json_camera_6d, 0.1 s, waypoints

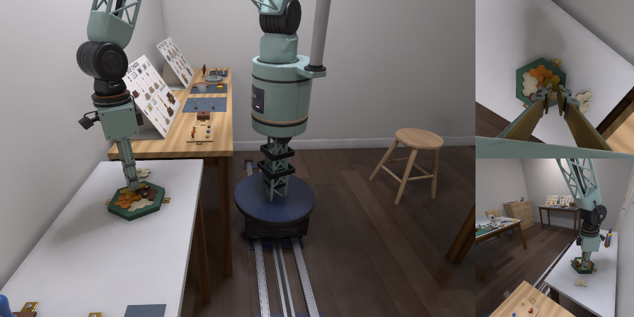R -311 65 809, 1 86 50, -48 -44 76, 16. Base. Camera 1316, -1 -86 -51
{"arm": {"position": [-0.311, 0.065, 0.809], "rotation": [-0.879, 0.249, -0.407, -0.477, -0.436, 0.763], "gripper": 0.016}, "base": [0.000, 0.000, 0.000]}

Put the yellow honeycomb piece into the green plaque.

{"arm": {"position": [-0.309, 0.065, 0.812], "rotation": [-0.859, 0.270, -0.435, -0.511, -0.433, 0.742], "gripper": 0.000}, "base": [0.000, 0.000, 0.000]}
